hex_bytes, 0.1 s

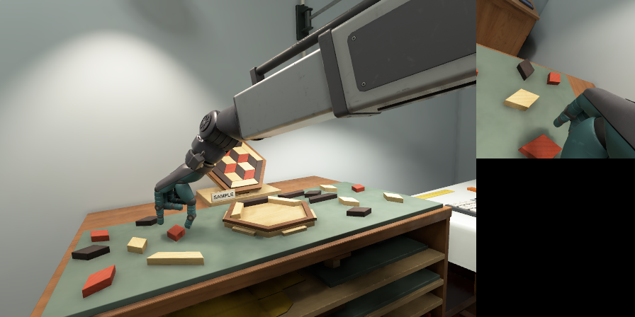R -157 199 529, -5 100 1, -96 -5 28, 31, tips 15 13 122, 16 82 123, 6 36 87, -9 31 78, -18 32 70. Base. Camera 1077, -1 13 99, 100 6 0

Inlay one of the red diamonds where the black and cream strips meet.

7F87FE85A800800800B3E8008268008007CD800800800800800800800800800800800800800
